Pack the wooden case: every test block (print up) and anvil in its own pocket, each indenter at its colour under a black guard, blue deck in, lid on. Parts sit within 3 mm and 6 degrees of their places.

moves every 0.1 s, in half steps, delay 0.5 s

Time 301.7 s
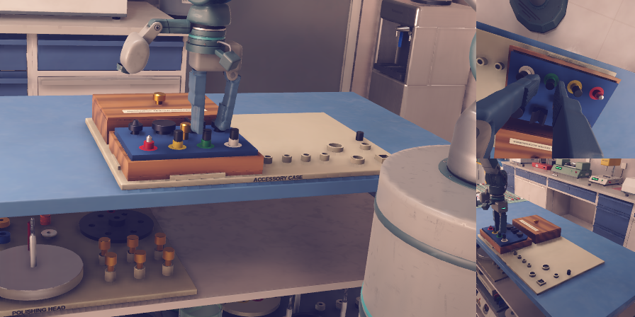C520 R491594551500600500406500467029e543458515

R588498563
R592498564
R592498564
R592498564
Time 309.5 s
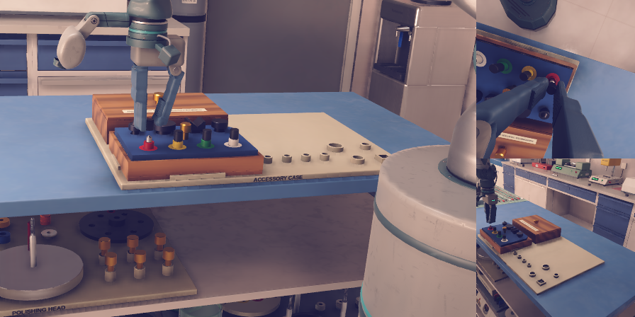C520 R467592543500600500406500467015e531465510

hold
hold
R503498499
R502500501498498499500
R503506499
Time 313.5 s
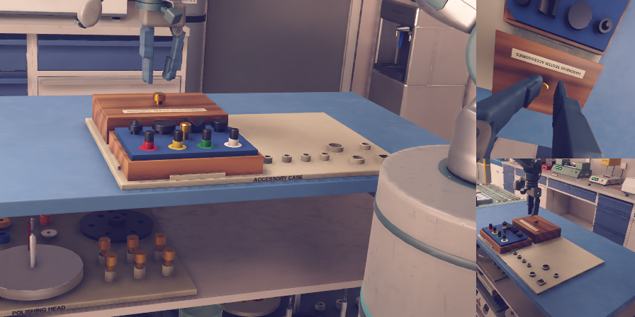C520 R463586601500600499406500466025e529491539

hold
hold
hold
hold
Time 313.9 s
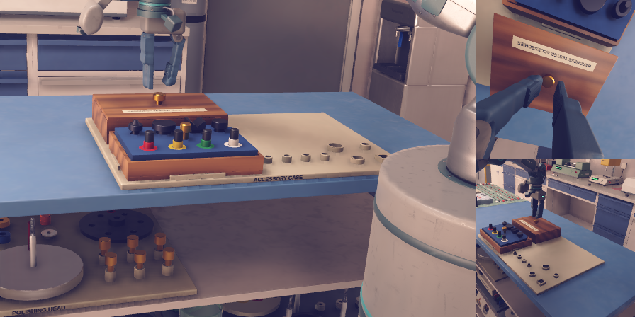C520 R463590605500600499406500466025e529497542

hold
R503496497500500500514
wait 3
R503500499
R503504497500502500500
R503510497
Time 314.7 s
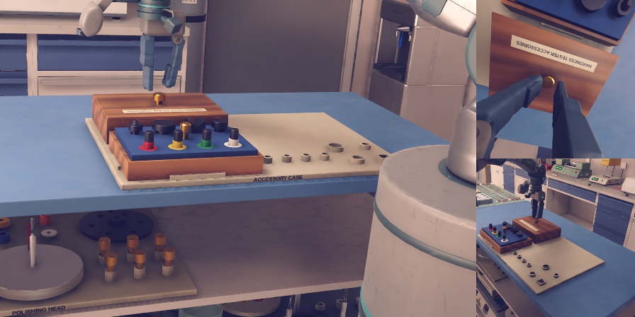C520 R463590605500600500406500466025e529497542

R503518497
R503524497
R503526497
R503518499
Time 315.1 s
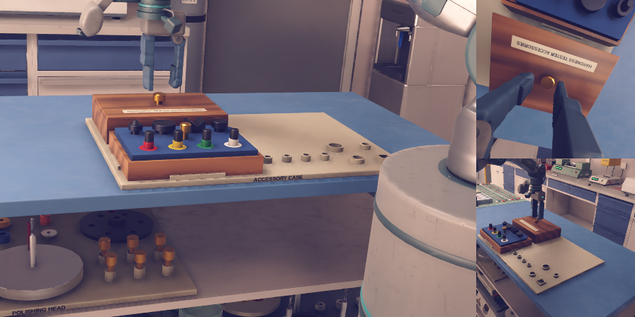C520 R463590605500600500406500466039e529497542

R504508499
R506500500
hold
hold
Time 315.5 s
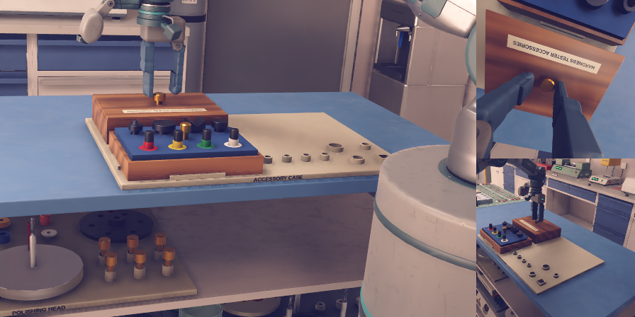C520 R463594605500600499406500467039e528499542

hold
R503498497500500500476
hold
hold
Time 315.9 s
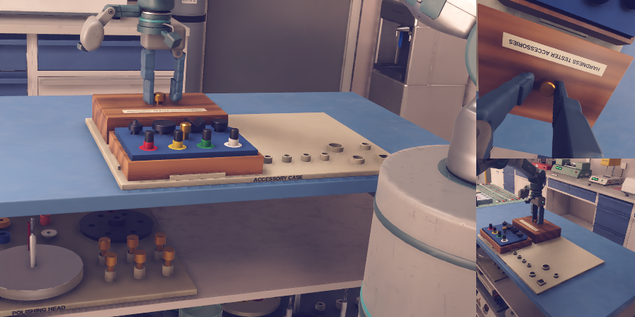C520 R464597605500600499406500467039e528500543

hold
R501496496
R501490496
R501478496
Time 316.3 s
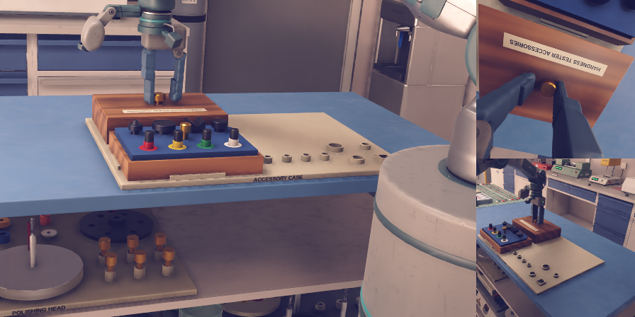C520 R464597605500600499406500467029e528500543

R506444489
R510412478
R517396457
R525406437
R528422421
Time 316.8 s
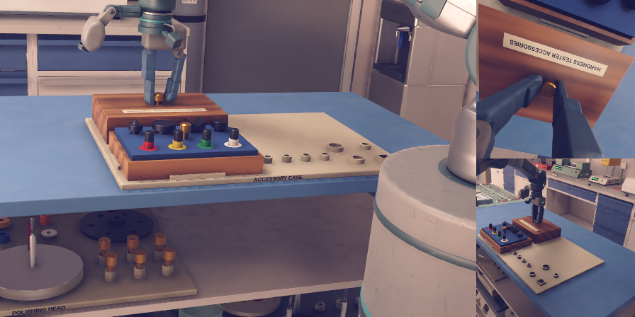C520 R464597605500600499406500467025e528500543

R531436411
R535450408
R535464406
R535482406
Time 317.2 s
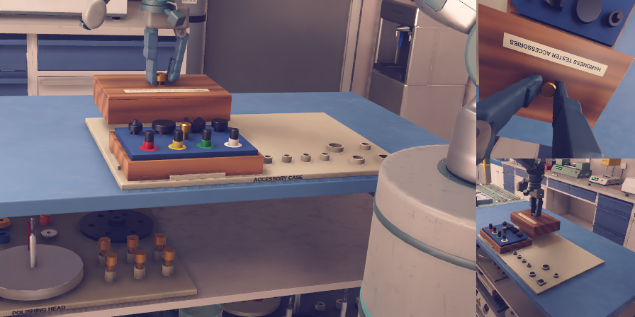C520 R465584601500600500406500467025e531489539

R534498408
R532512416
R528522427
R521532448
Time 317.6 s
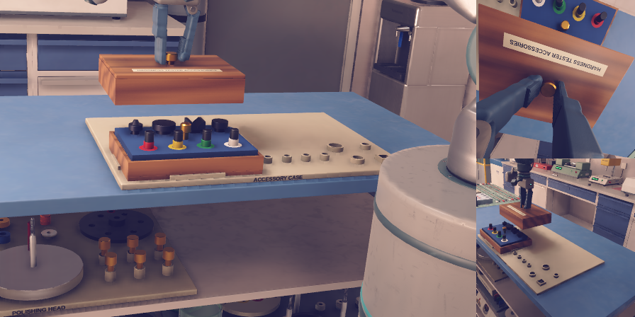C520 R471571585500600500406500467025e538470527

R512536466
R505542485
R505544493
R505534498
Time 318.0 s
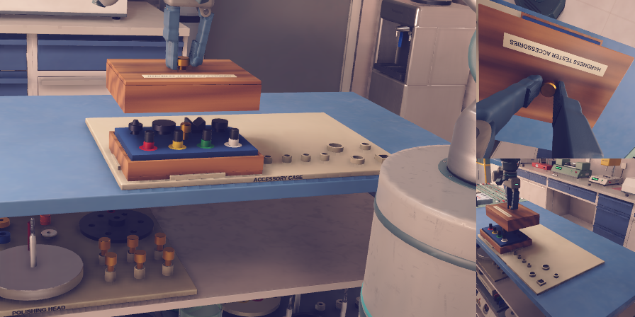C520 R478571567500600500406500467025e544459517

R503518499
R503504499
hold
hold
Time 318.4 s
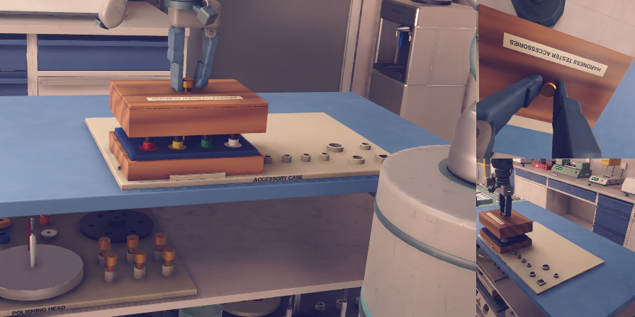C520 R480579559500600500406500467025e543458515

hold
R501494498
hold
hold
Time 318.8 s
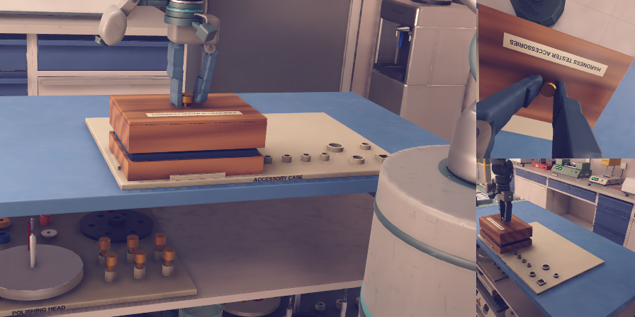C520 R480585559500600499406500467025e541461516

hold
hold
R501496498
R501502498
R501508498
R503512497
R503512497
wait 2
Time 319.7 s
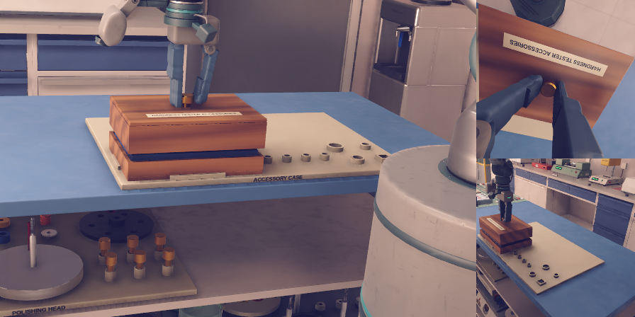C520 R480585559500600499406500467025e541461516

hold
R503498499500500500520
hold
hold
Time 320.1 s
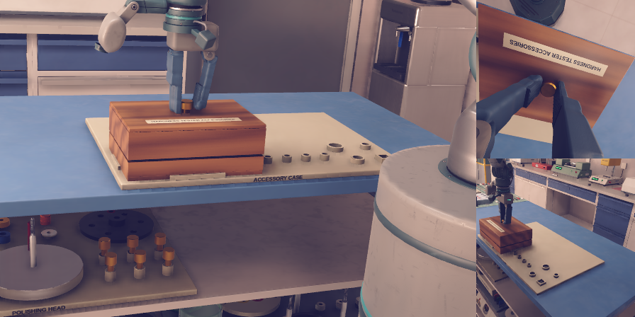C520 R480588559500600499406500467025e539462517

hold
R501494498
R499482497
R498466495
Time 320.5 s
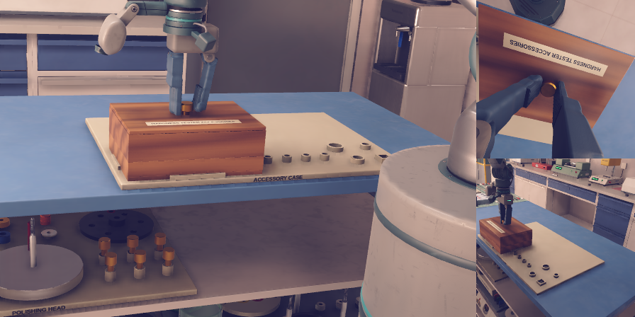C520 R480589559500600499406500467030e539462517

R498446495
R499432496
R501424498
R503422499
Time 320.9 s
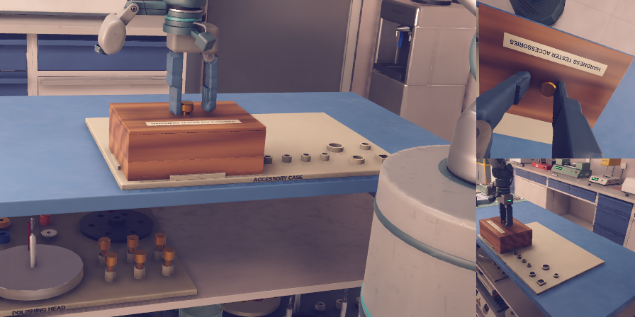C520 R480588559500600499406500467045e539463518

R503420499
R505424498500500500500
R507440498
R506464500
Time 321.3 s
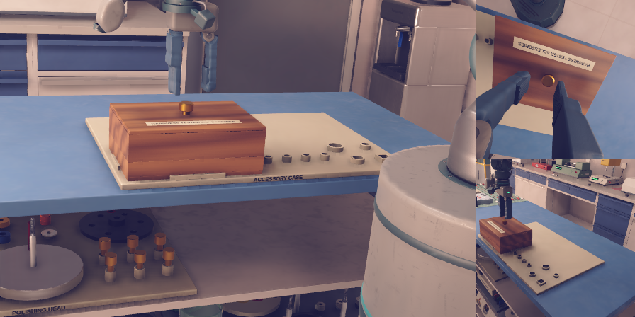C520 R479580559500600499406500467045e542459515

R504490499
R503506499
hold
hold
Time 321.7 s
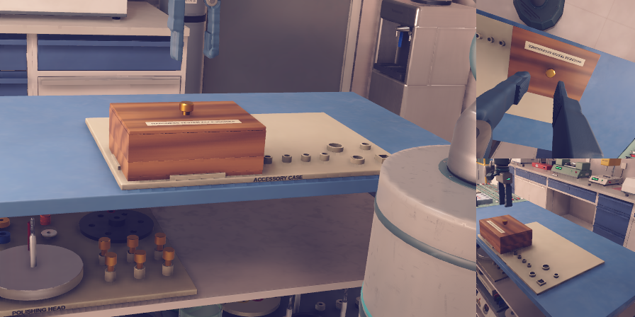C520 R480563559500600500406500467045e548454511

hold
hold
hold
hold
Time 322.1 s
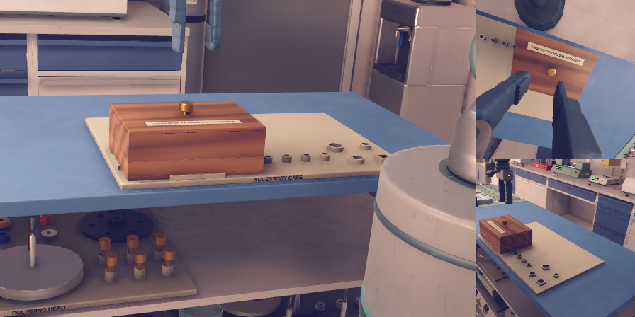C520 R480561559500600499406500467045e549453511

hold
hold
hold
hold
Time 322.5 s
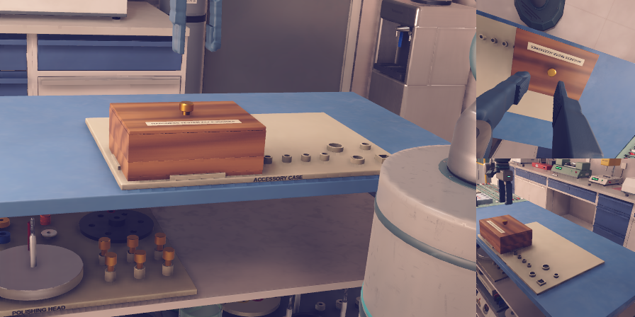C520 R480561559500600499406500467045e549453511

hold
hold
hold
hold
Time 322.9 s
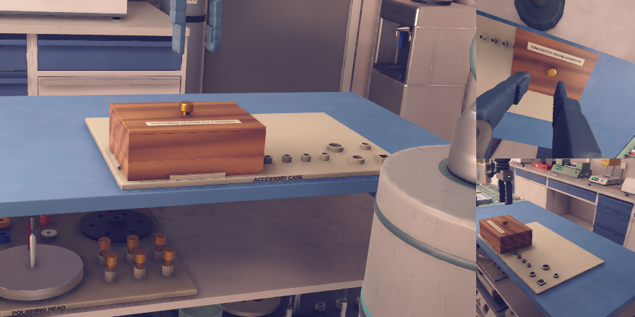C520 R480561559500600499406500467045e549453511

done
